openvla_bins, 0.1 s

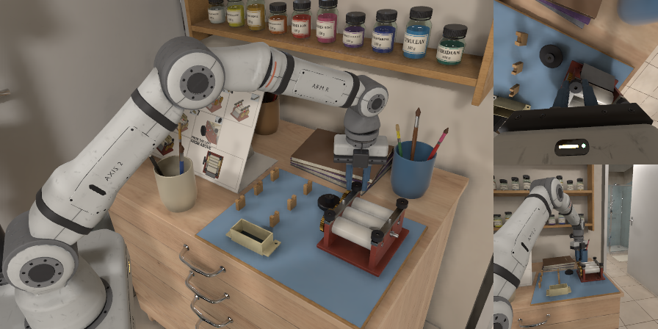R 254 45 978, 7 82 57, 98 4 -19, 23. Camera 722, -7 -82 -57

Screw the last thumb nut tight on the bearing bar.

128 128 128 128 128 128 0
